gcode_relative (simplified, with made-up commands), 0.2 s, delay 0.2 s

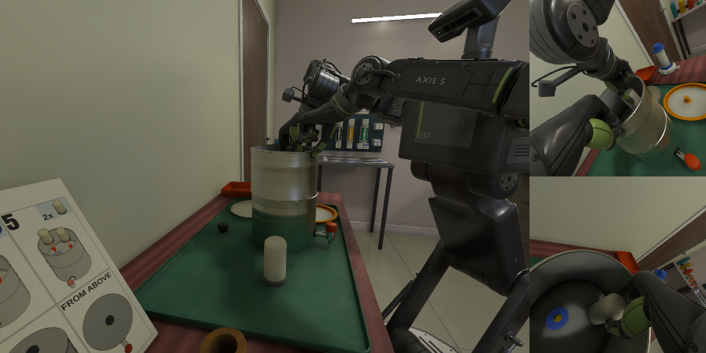R 487 -168 253, 0 0 -100, 31 -95 0, 28, tips 15 17 124, 15 75 126, 7 44 64, -10 41 57, -22 41 52. L 479 -41 281, 10 -24 -97, -37 89 -26, 0, tips 16 -42 123, 17 -54 125, 6 -45 62, -10 -43 56, -22 -42 51. Base. Camera 766 503 359, -28 -93 -23, -96 28 1

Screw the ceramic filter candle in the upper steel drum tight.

T1 G91 G1 X-0.4 Y-0.3 Z0.1 A0.0 B0.0 C3.2 S35.6
T1 M100 (thumb) -0.3 -5.2 0.1
T1 M100 (index) -0.7 5.5 0.2
T1 M100 (middle) 0.0 0.0 1.2
T1 M100 (ring) 0.0 -0.6 1.3
T1 M100 (little) -0.7 -0.2 1.4
